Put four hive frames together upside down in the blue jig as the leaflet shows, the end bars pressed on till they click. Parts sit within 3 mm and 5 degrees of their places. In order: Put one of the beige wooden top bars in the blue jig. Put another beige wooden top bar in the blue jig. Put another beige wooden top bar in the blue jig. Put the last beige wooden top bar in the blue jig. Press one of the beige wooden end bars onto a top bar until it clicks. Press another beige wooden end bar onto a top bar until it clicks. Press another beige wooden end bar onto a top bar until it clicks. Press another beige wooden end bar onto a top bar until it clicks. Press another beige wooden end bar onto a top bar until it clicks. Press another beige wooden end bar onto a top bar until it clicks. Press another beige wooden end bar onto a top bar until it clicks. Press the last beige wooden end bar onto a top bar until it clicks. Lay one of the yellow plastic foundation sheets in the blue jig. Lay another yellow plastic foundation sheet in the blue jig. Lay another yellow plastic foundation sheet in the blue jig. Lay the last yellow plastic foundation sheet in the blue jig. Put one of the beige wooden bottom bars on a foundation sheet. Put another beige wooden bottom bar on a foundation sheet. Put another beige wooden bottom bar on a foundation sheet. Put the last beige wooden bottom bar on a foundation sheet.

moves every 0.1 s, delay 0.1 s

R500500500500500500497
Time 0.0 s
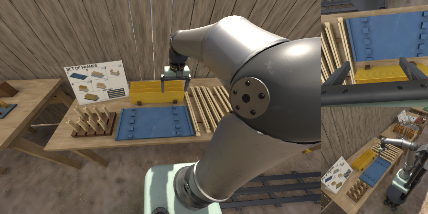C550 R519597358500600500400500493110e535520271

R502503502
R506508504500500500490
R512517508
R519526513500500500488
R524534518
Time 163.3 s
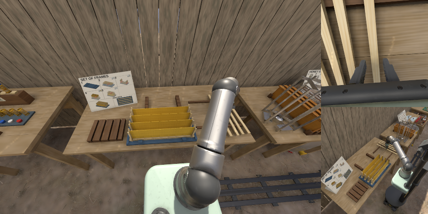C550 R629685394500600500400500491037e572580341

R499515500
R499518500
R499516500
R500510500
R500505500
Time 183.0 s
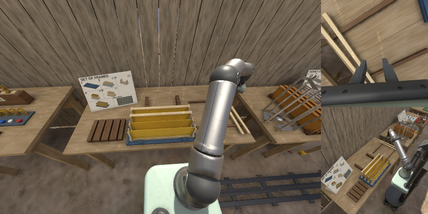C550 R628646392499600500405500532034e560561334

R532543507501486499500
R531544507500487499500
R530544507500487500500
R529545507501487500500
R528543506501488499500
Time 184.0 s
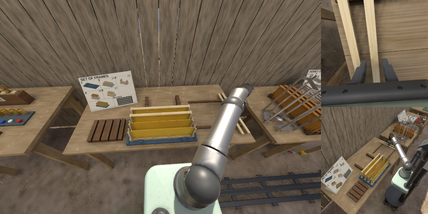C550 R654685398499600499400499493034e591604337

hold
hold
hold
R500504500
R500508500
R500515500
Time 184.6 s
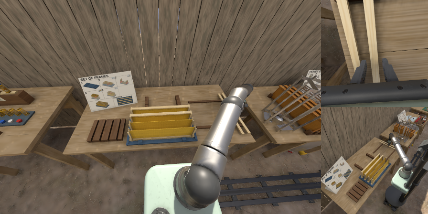C550 R654686398500600500400500493034e591603338

R499519500
R500516500
R500510500
hold
R500501500
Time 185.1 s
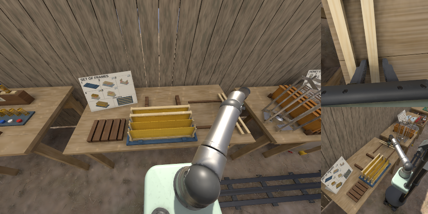C550 R654694398500600500400500493034e591609338

R500500500500500500466
hold
hold
hold
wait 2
R500493500
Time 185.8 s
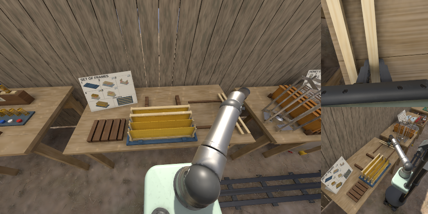C550 R654694398500600500400500493018e592609337

R498484500e494487503
R488473497500504500500e482467508
R477466493500509500500
R470459491500512500500
R468457489499514500500
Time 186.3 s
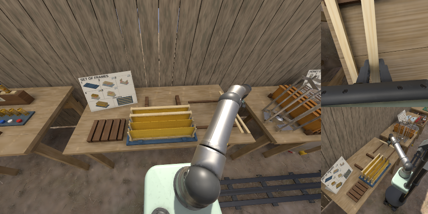C550 R647681396500600501400500502018e580588340

R465458488499515500500
R462460488499515501500
R459464487499515501500
R456470486499515500500e458462491
R452476485499515500500e456466490
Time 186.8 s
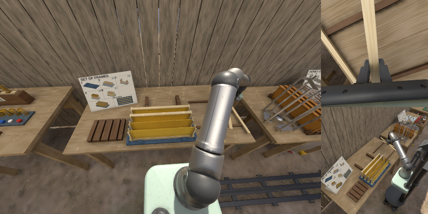C550 R629661390500600501404500527018e564567337

R450483485499515500500
R448490484500515500500
R447494484500515501500
R447497484499514501500
R447499483499514500500e462483483
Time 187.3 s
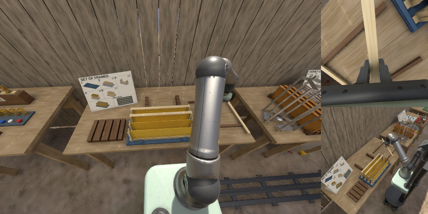C550 R601653381500600501416500554018e541550329

R446500483499514500500e462485482
R446500484500514500500e466486480
R447500484500514500500e468486478
R447500483499514500500e470488477
R447500483499513501500e471490476
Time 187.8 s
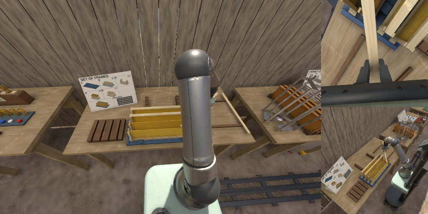C550 R571653372500600501433500575018e522541317

R447500484500513501500
R447500483500514500500
R447500483500514500500
R446500484500514500500
R446500484499514500500
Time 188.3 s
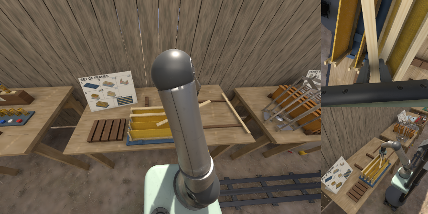C550 R542653362500600500455500589018e507535303

R447500483499512500500e475499474
R447501483500511501500e476500473
R448503483500512501500
R452505485500513500500
R466508490500512500500
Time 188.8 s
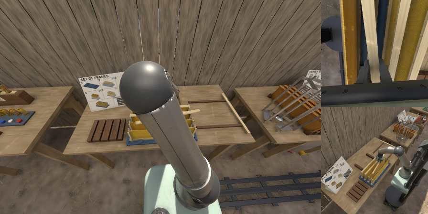C550 R510654352500600500481500598018e491535285

R482509495500510501500
R494507498
R498504499500501500500
R500502500
hold
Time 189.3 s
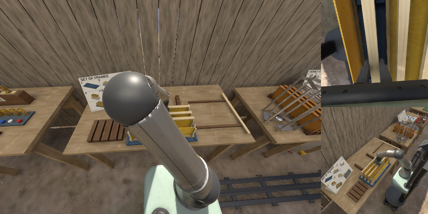C550 R502657350500600500492500600018e488537285

hold
hold
R501502500500501500500
R502505500
R501507500
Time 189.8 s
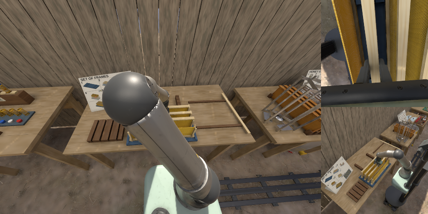C550 R503658350500600500493500600018e487538285

R500507500
R500507500
R500506500
R500503500
hold
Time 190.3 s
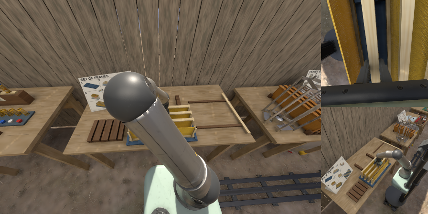C550 R503661350500600500493500600018e486539288

hold
R500501500500500500513
hold
hold
hold
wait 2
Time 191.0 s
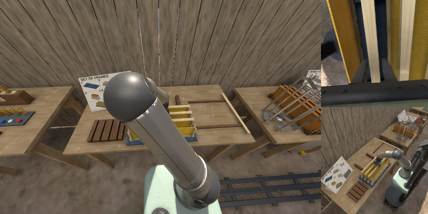C550 R503662350500600500493500600031e486539288

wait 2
R500493500
R500484500
R502472501
R505461502e513486478
R514456504500499500500
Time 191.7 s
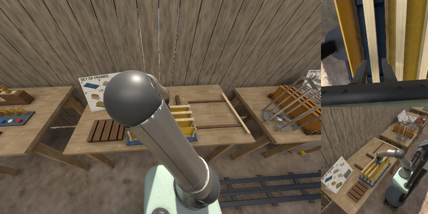C550 R504652350500600500493500600031e489536283

R524457507500497499500
R536465512501492498500
R545476514502486498500
R551487516502485498500
R552495517502487498500
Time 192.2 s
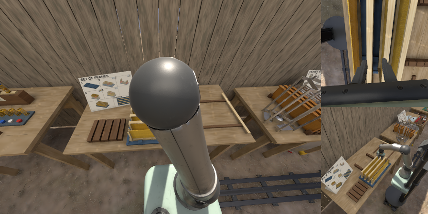C550 R522634356502600503478498597031e503528278

R552499517502487498500
R553500516502487498500e513502522
R552499516503487498500
R551500516503487497503
R553500517502488498500
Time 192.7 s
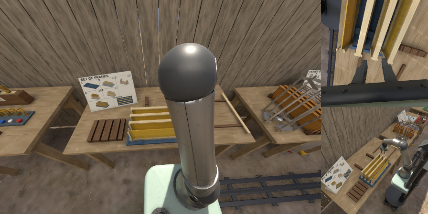C550 R553633366504600508452495588034e514528292

R553500517502488498500
R552500516502487498500
R551499516502487498500
R552500517503487498500e523511527
R552500517503488498500
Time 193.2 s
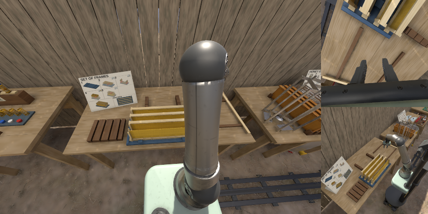C550 R582633375505599513432494573034e526533307

R552500516502488498500
R552500516502487498500
R552500516503487498500
R552501516503487498500
R551505516503487498500
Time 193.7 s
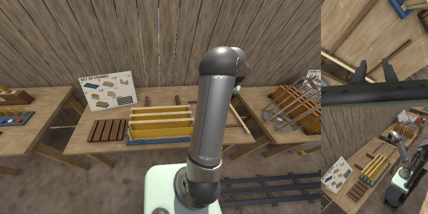C550 R611633384504598518416494554034e545541320

R551510516503487498500e537524520
R548517516503486498500
R546523515502486497500
R542530513503487497500
R538535513503487498500
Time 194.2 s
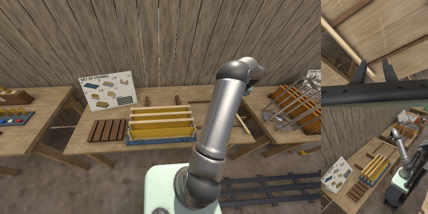C550 R635642392503598522406495532034e562554328

R535540512503486498500
R532543511503487498500
R530544510502488498500
R529544510502487498500
R528544510503487498500
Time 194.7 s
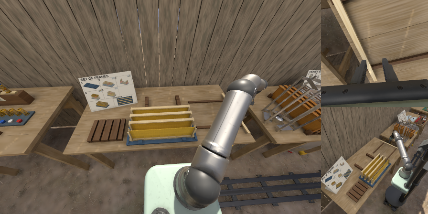C550 R654665398499597526400497508034e583575333

R527543510503488498500
R521537508502491498500
R513530505501495498500
R505517504501498499500
R501508502
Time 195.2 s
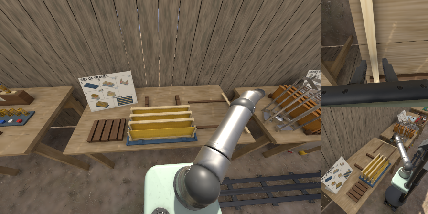C550 R665684402497596529400500490034e598600331

hold
R500501500
hold
hold
R500503500
R500508500
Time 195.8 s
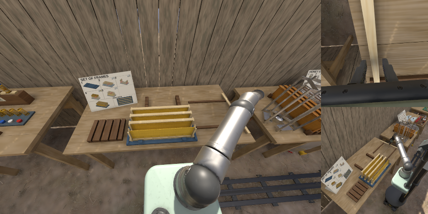C550 R665685402497596529400500490034e599603331

R499514500
R499518500
R499516500
R500511500
R500505500
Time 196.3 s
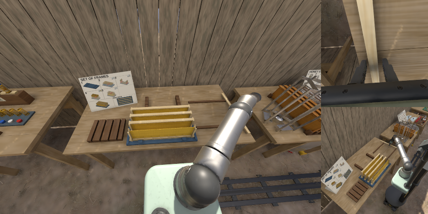C550 R664693402497596529400500490034e600608331

hold
hold
R500500500500500500466
hold
R500500500
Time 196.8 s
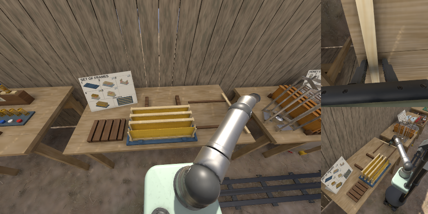C550 R665694402497596529400500490020e600608331

hold
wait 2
R500493500
R498484500e494486503
R489473496500504500500e483462508
R479465492500509500500
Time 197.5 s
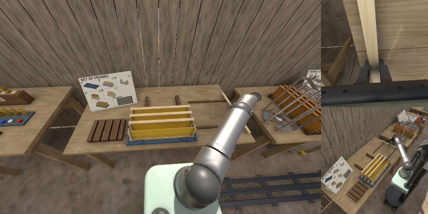C550 R664689402497596529400500491018e596600333

R472459488500512500500
R469458486499513500500
R466458486499513500500
R464460485499514500500
R461465483499514501500
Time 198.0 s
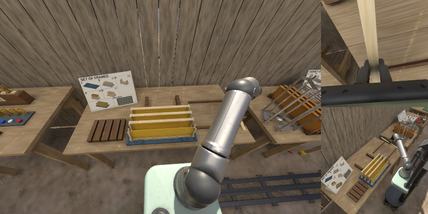C550 R649669396504595530401500512018e580572333

R458470482499514501500e454460491
R455476481499515500500
R452483481499515500500
R450490480499514500500
R449495479499514501500
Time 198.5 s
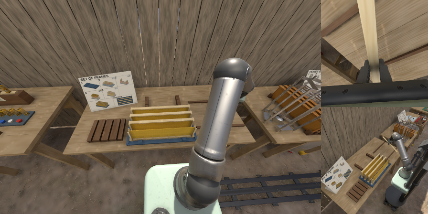C550 R626654386512595528408500539018e556549326

R448498479500514501500
R449499479500513500500e457484484
R449500479499513500500e456487485
R448501480499514500500e457490483
R449500479499514500500e456492481
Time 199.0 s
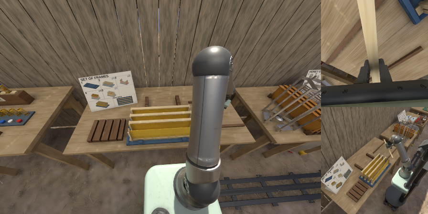C550 R597652374518595524421499562018e533538316

R449500479499513500500e455495479
R449500479500513500500e454498478
R449500479500513500500
R448500479499513500500
R448501479499513500500
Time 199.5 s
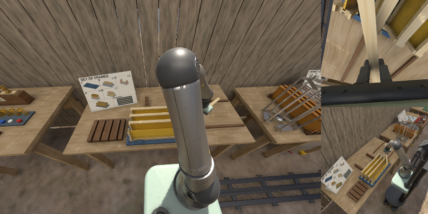C550 R569652362523595518440499580018e508535303

R448501479500514500500
R449500479500513500500
R448500479499512500500e453517463
R448501479499511500500e456520461
R448501479500511500500e461520458
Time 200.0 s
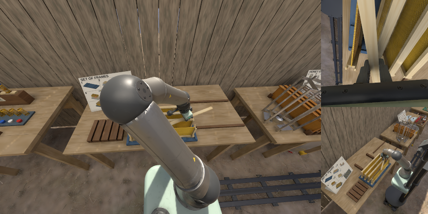C550 R541652350527596511462500592018e482542285

R449501479500512501500e466521458
R450501479500514501500
R453503481500515500500
R463507484499512500500
R474511489499507501500
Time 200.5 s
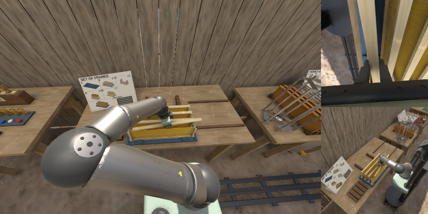C550 R513653338530595505486499599018e463554262

R486510495500504501500
R495506498
hold
R501501501
hold
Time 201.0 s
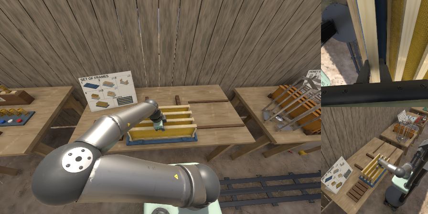C550 R506657335529596502493500600018e460558259

hold
R500502500
R501505500
R501507500
R501507500
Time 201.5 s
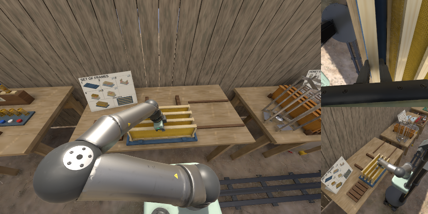C550 R506658335529596502493500600018e460559260

R500506500
R500505500
R500503500
hold
hold
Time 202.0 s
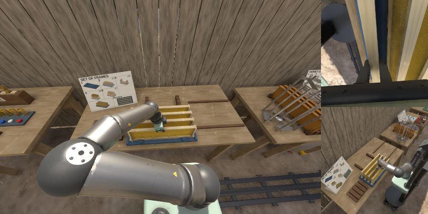C550 R506661335529596502493500600018e459560261

R500501500500500500513
hold
hold
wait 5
R500494500
R500486500500500500514
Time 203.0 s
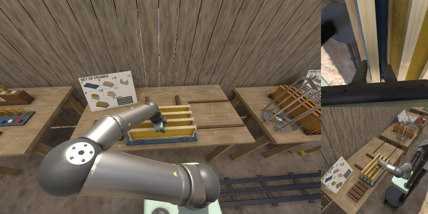C550 R506661335529596502493500600031e459560261

R500474500
R500463501500500500540e508490483
R500458500e509490482
R500460499500500500540e509490484
R500470500500500500519
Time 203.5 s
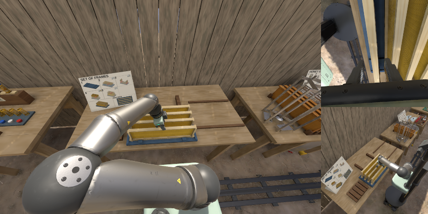C550 R506643335529596502493500600071e464554252

R500482500
R500492500
R500498500
hold
hold
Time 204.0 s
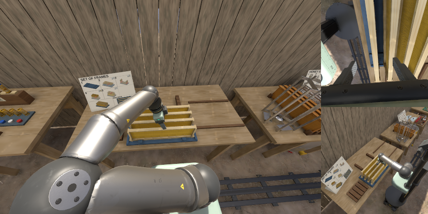C550 R506636335529596502493500600080e465553251

hold
hold
hold
hold
hold
